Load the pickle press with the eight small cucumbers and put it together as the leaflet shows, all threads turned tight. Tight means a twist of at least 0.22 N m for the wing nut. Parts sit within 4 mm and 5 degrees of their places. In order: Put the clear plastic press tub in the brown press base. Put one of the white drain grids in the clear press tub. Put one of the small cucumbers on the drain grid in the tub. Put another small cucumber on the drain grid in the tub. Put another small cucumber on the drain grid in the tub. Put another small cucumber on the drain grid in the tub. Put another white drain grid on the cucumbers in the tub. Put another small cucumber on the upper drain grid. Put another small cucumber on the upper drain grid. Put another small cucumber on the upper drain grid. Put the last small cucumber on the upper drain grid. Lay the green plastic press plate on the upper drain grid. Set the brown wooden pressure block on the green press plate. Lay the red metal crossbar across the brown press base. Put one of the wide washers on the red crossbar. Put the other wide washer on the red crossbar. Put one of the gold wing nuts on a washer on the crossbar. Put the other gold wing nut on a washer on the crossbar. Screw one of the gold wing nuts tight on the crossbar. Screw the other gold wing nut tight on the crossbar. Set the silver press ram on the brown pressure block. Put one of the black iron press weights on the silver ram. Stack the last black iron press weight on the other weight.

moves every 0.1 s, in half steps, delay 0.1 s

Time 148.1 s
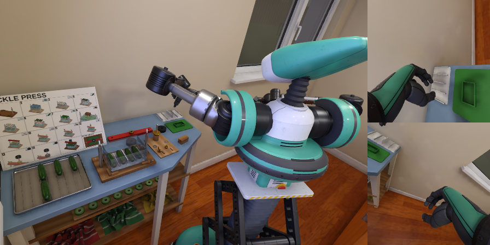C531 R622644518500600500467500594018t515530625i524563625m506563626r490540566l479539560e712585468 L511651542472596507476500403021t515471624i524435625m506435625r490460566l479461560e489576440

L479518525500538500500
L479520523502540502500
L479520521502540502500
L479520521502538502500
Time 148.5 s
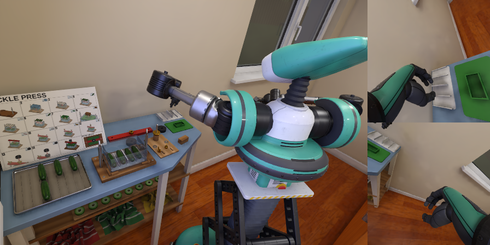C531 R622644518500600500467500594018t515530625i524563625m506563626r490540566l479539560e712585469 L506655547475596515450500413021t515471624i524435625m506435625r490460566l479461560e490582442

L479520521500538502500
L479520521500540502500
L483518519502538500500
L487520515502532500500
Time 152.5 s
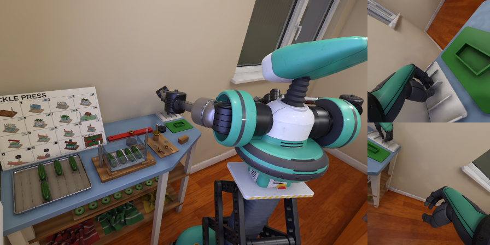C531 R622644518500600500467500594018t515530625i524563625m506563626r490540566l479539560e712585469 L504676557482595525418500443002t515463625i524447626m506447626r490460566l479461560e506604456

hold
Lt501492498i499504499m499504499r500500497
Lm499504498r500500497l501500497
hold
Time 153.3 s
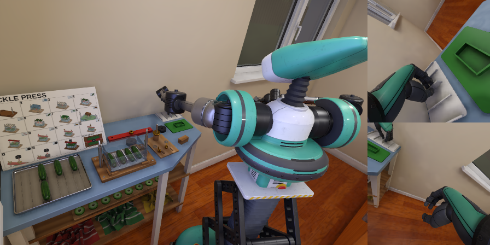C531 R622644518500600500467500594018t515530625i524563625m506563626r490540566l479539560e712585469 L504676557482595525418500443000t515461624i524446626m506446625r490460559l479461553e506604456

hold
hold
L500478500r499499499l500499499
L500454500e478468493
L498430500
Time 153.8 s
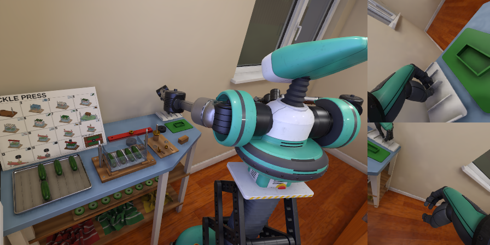C531 R622644518500600500467500594018t515530625i524563625m506563626r490540566l479539560e712585469 L504673557482595525418500443000t515461624i524446626m506446625r490459557l479459552e506604456

L500416500r500498499l500499499
L502410500
L502410500
L500412498
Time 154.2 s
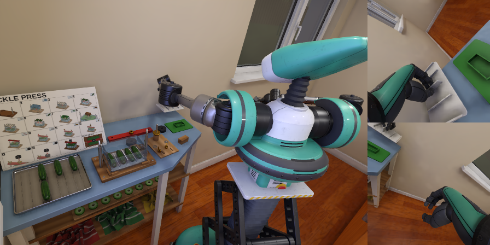C531 R622644518500600500467500594018t515530625i524563625m506563626r490540566l479539560e712585469 L504656557482595525418500443000t515461624i524446626m506446625r490457556l478458551e500594453

L500412498e489454491
L503414488
L504420472
L507444442
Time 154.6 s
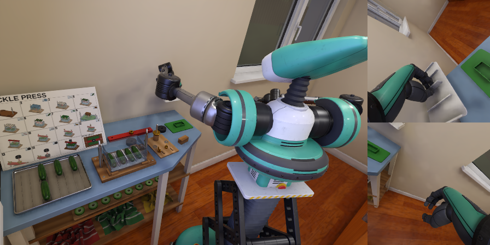C531 R623644518500600500467500594018t515530625i524563625m506563626r490540566l479539560e712585469 L504636555482595525418500443000t515461624i524446626m506446625r490457556l478458551e494583448

L511468415
L515488401e445482407
L517496401e455488410
L514500421498500500500
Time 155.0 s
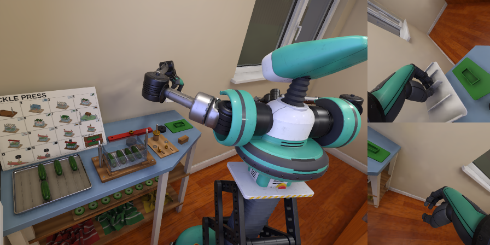C531 R622644518500600500467500594018t515530625i524563625m506563626r490540566l479539560e712585468 L507631538482595526418500443000t515461624i524446626m506446625r490457556l478458551e485580433

L511504445
L507500474
hold
hold
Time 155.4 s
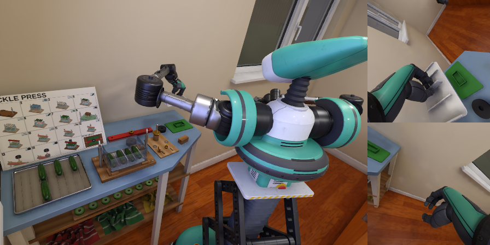C531 R622644518500600500467500594018t515530625i524563625m506563626r490540566l479539560e712585468 L508632528482595525418500443000t515461624i524446626m506446625r490457556l478458551e480580422

hold
hold
B499502501
B497507505
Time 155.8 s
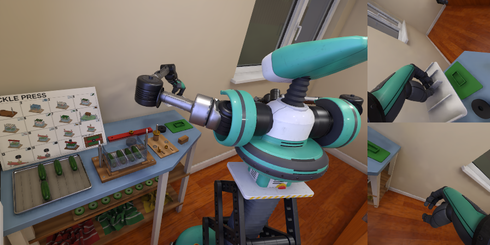C531 R622644518500600500467500594018t515530625i524563625m506563626r490540566l479539560e712585469 L508632528482595525418499443000t515461624i524446626m506446625r490457556l478458551e480580422

B493514510
Li499505498m500503499 B490522516
B486529520
B484534525
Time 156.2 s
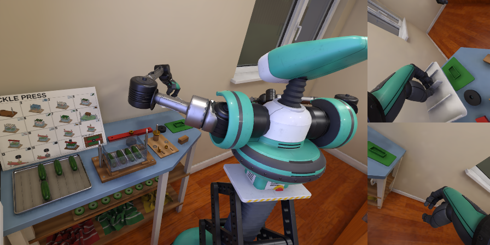C531 R612644514500600500463500593018t515530625i524563625m506563626r490540566l479539560e705585468 L498632520481595524420499440000t515461624i524447625m506446625r490457556l478458551e475580415

L496498496 B481538528
B480541530
B479543531
B478544532
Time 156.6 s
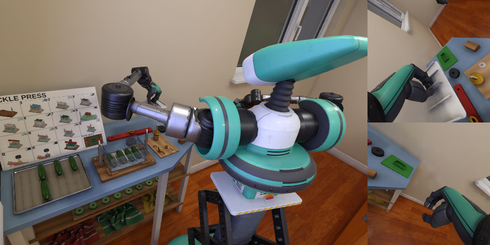C531 R587644503500600500456500590018t515530625i524563625m506563626r490540566l479539560e685585465 L473632499479595522426499433000t515461624i524447625m506446625r490457556l478458551e460580394

B478544532
B479542531
B481538528
B484533524
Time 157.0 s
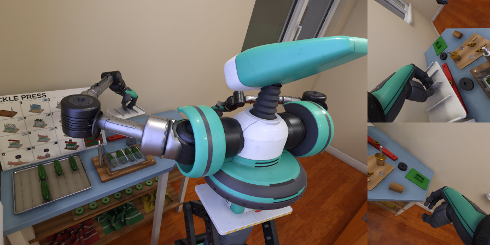C531 R560644488500600500447500585018t515530625i524563625m506563626r490540566l479539560e662585460 L447632473477595520432500426000t515461624i524447625m506446625r490457556l478458551e444580367

B487528520
B490522516
B493515511
B497507506
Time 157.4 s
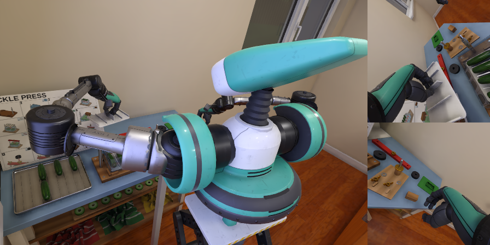C531 R545644478500600501443500582018t515530625i524563625m506563626r490540566l479539560e647585455 L433632457476595519436500423000t515461624i524447625m506446625r490457556l478458551e435580349

hold
hold
hold
hold
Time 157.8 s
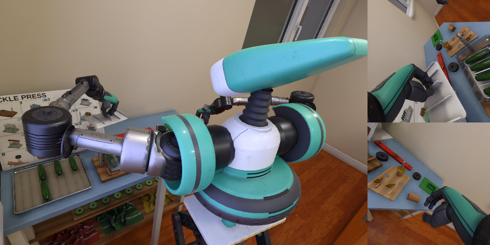C531 R545644478500600500442500582018t515530625i524563625m506563626r490540566l479539560e644585455 L432632456476595519437499422000t515461624i524447625m506446625r490457556l478458551e434580346

hold
L513504485500504500500
L531512474500510500500
L548520459500516500500
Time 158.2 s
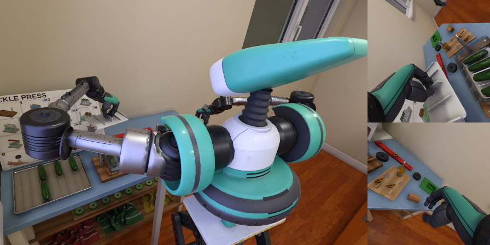C531 R544644477500600500442500582018t515530625i524563625m506563626r490540566l479539560e644585455 L434633454476595519435499424000t515461624i524447625m506446625r490457556l478458551e434580346

L561526445500520500500
L567528438500522500500
L567530438502522500500
L563532442500522500500
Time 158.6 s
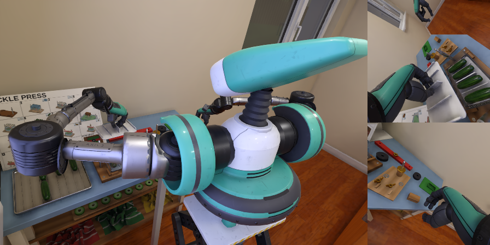C531 R544644478500600500442500582018t515530625i524563625m506563626r490540566l479539560e644585455 L447638443479595523425500434000t515461624i524447625m506446625r490457556l478458551e434583336

L555534451500520500500
L534536470500512500500
L515534487
L504522496
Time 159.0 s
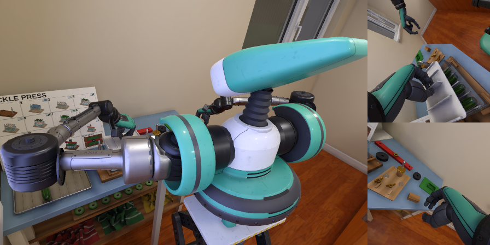C531 R544644477500600500442500582018t515530625i524563625m506563626r490540566l479539560e644585455 L457646434481595526418500443000t515461624i524447625m506446625r490457556l478458551e436586328

L500508498498500498500
L500500500
hold
hold
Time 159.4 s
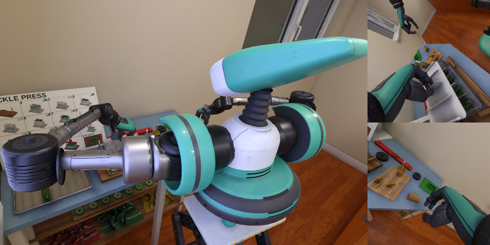C531 R544644478500600500442500582018t515530625i524563625m506563626r490540566l479539560e644585455 L457648434482595525418500443000t515461624i524447625m506446625r490457556l478458551e436586328

hold
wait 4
L506506496506496498500
L509512489510494495500
L505510490508496496500
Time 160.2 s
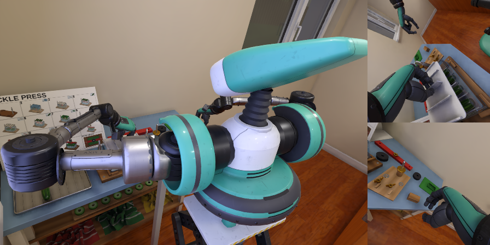C531 R544644478500600500442500582018t515530625i524563625m506563626r490540566l479539560e644585455 L457648434483595527418501442000t515461624i524447625m506446625r490457556l478458551e436586327

L504508496
L500516500i499503499m500504498
L500526500
L500518500
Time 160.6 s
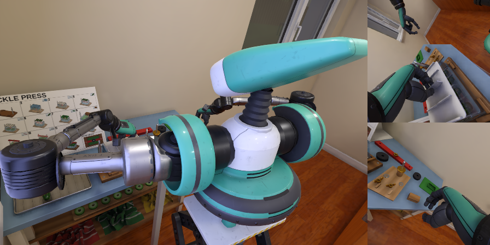C531 R544644477500600500442500582018t515530625i524563625m506563626r490540566l479539560e644585455 L458651432484594530419505441000t515461624i524447625m506446625r490457556l478458551e437587325

hold
hold
hold
L500500500
